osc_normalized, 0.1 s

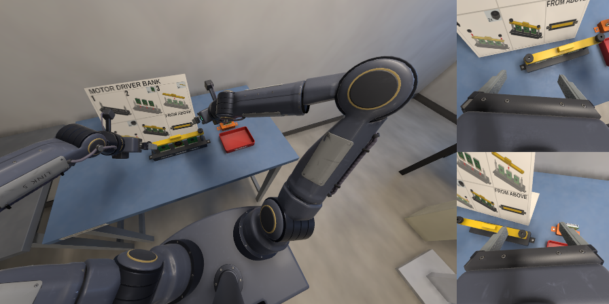R 537 -110 189, 69 19 -70, 28 -96 2, 110. L 483 180 168, 50 -20 -84, -38 -93 0, 110. Base. Camera 39 -24 645, 52 -19 -83, -35 -94 0

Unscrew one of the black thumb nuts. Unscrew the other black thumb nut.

[-0.062, 0.041, -0.023, -0.004, 0.064, -0.010, -1.00, 0.000, 0.000, 0.000, 0.000, 0.000, 0.000, -1.00, 0.000, 0.000, 0.000]
